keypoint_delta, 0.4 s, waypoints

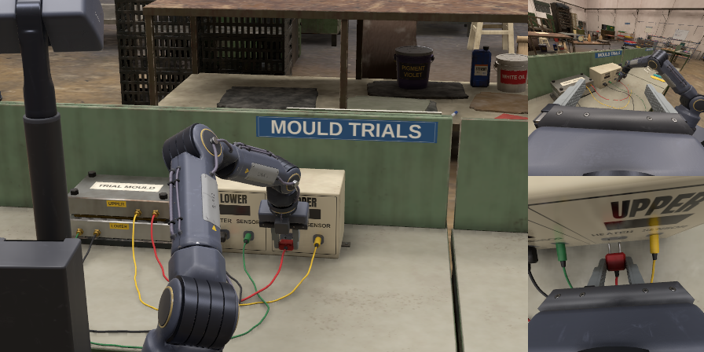R 41 863 1898, 6 91 40, 99 0 -16, 35. L -622 500 1587, 86 7 51, 51 -4 -86, 110. Base. Camera 921, 0 34 94, 100 1 0

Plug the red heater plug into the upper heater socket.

R502500509533501495465501507 L500500500500500500500500500
